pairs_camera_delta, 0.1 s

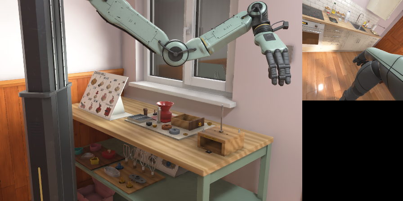R 446 -82 1079, 13 97 20, -4 21 -98, 115, tips 19 -13 148, 27 125 149, 5 126 150, -16 126 145. Base. Camera 573, 0 -97 -23

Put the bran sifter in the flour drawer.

position x=+0 y=+6 z=+1 index index_x=+0 index_y=+0 index_z=+0 ring ring_x=+0 ring_y=+0 ring_z=+0 | base forward=+0 left=+0 turn_left=+0.0
